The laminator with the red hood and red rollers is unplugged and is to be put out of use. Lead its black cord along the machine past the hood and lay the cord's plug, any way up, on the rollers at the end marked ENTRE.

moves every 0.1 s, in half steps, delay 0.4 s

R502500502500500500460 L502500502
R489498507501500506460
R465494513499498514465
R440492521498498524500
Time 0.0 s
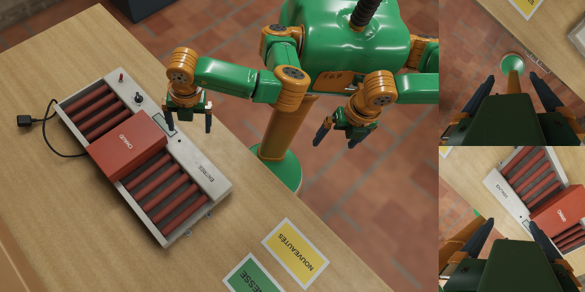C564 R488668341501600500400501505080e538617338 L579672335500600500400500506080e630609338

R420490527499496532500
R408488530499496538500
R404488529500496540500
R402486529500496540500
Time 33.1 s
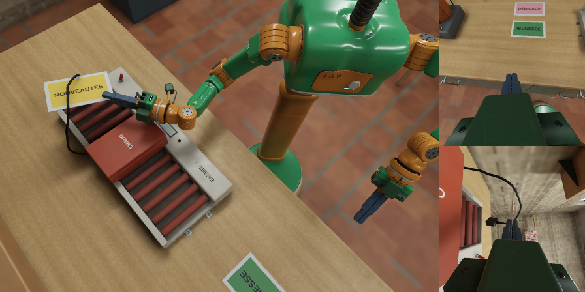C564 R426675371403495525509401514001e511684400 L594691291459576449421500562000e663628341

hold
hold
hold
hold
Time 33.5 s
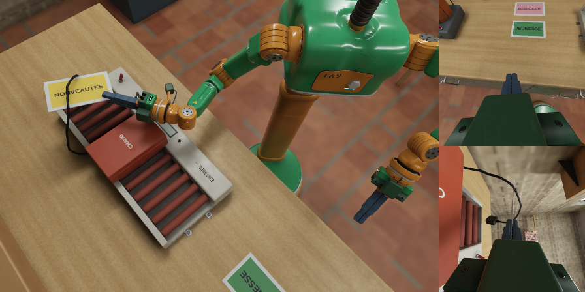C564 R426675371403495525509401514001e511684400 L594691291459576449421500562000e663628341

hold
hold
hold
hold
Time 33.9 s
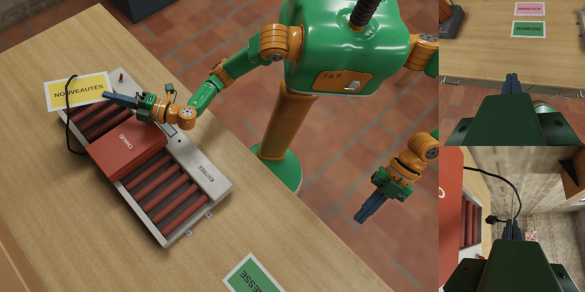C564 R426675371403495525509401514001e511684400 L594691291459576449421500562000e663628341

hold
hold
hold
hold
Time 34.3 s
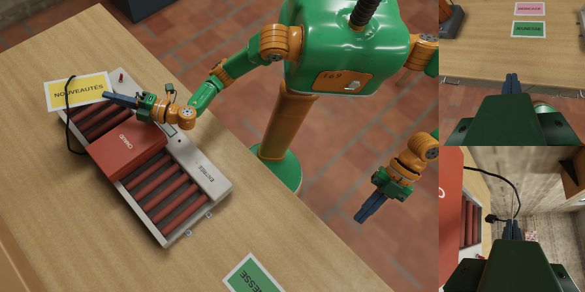C564 R426675371403495525509401514001e511684400 L594691291459576449421500562000e663628341

hold
hold
hold
hold
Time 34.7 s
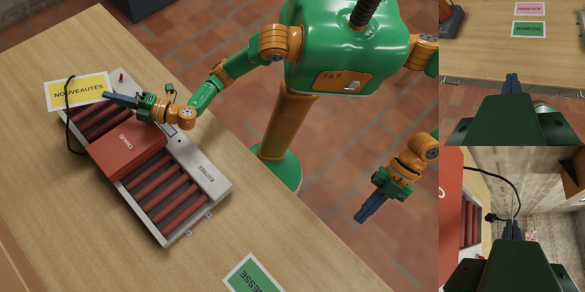C564 R426675371403495525509401514001e511684400 L594691291459576449421500562000e663628341

hold
hold
hold
hold
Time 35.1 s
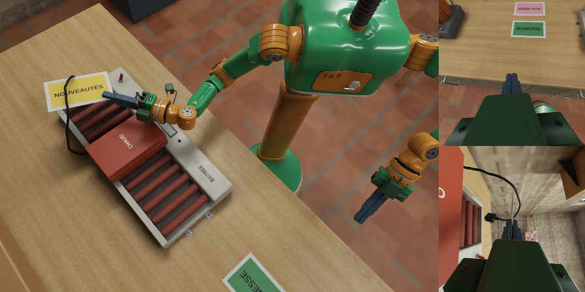C564 R426675371403495525509401514001e511684400 L594691291459576449421500562000e663628341

hold
hold
hold
hold
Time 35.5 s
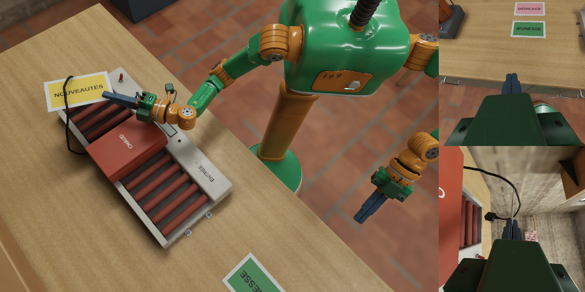C564 R426675371403495525509401514001e511684400 L594691291459576449421500562000e663628341

hold
hold
hold
hold
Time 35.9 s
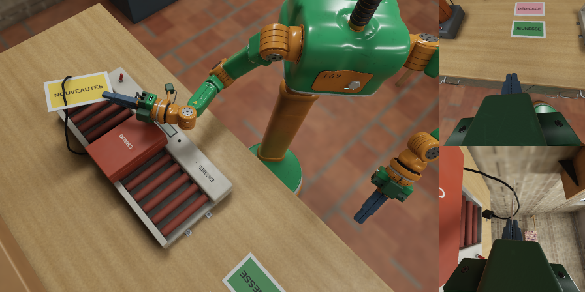C564 R426675371403495525509401514001e511684400 L594691291459576449421500562000e663628341

hold
hold
hold
hold
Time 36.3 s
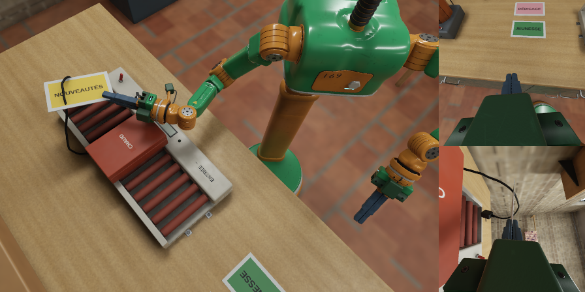C564 R426675371403495525509401514001e511684400 L594691291459576449421500562000e663628341

hold
hold
R506504503494500497500
R510510503487500491500
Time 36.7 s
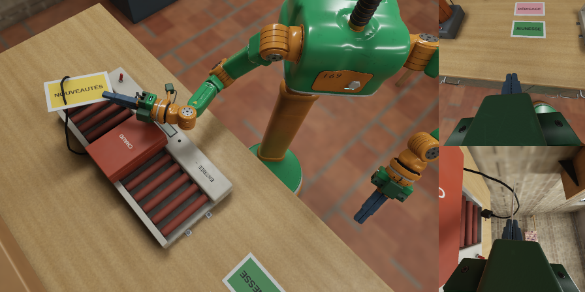C564 R426675371403495525509401514001e511684400 L594691291459576449421500562000e663628341

R514512503485498489500e502502502
R514514503485498489500
R512516503485498489500
R512516503485500487500
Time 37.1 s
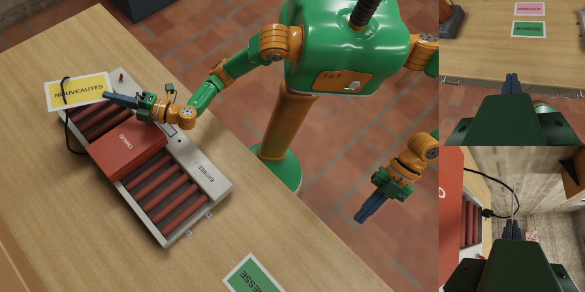C564 R426676371403496525508401515001e511684400 L594691291459576449421500562000e663628341

R512514501485500487500
R512516501485500487500
R512516503485498487500
R512516503485498487500
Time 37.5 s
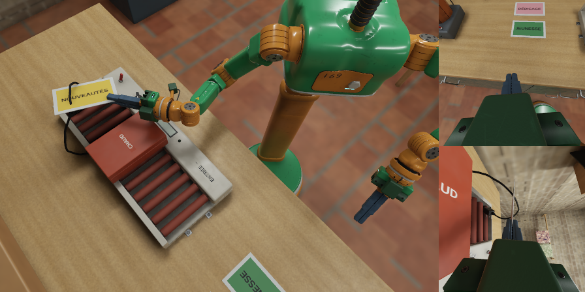C564 R429679372403508524498403526001e512685401 L595691291459576449421500562000e663628341

R510514503487500489500
R510510501489500491500
R506504501
R504502502498500498500
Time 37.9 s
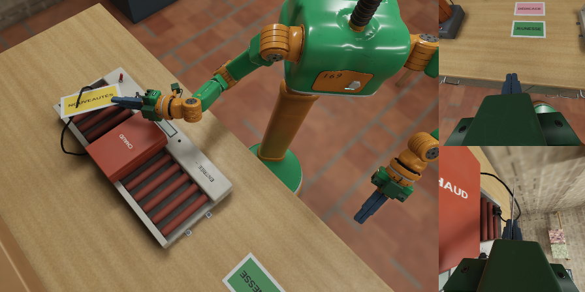C564 R431682371404520521489408537001e514686400 L594691291459576449421500562000e663628341

hold
hold
hold
hold
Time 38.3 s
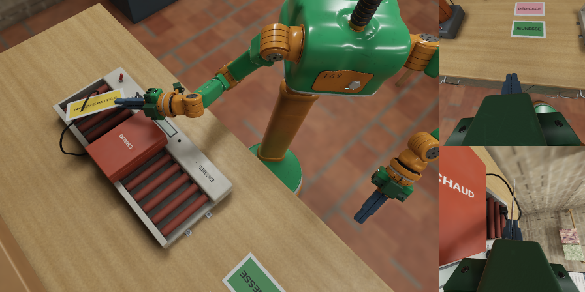C564 R432685371406528519483412543001e515686400 L594691291459576449421500562000e663628341

R500500502
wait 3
R521498506500502500500
R539498511500504498500
R547500512500506498500
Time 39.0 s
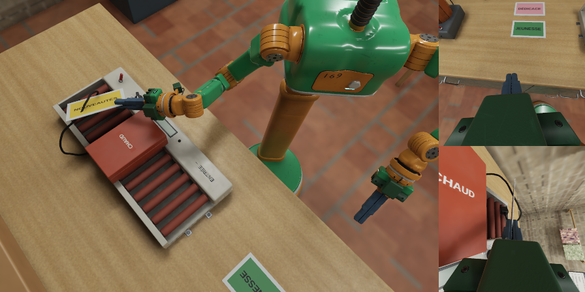C564 R432685371406528519483412544001e515687400 L594691291459576449421500562000e663628341

R549500514500508500500
R551500513500508500500
R551500513500508500500
R549498514500510500500
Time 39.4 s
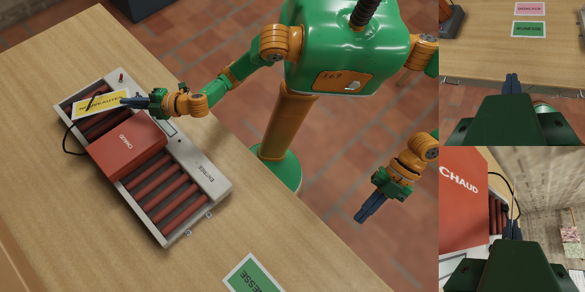C564 R438685373407529521483412544001e518688401 L594691291459576449421500562000e663628341

R551498513500510500500
R551498513500508502500
R551498513500508502500
R547498514500508500500e537510489
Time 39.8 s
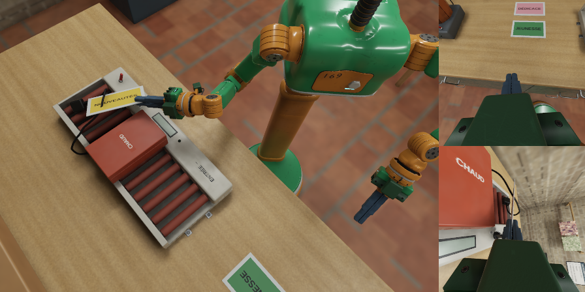C564 R447685375408529526485412545001e522689401 L594691291459576449421500562000e663628341

R539498511500508500500e540510480
R523498508e527506486
hold
R502498504
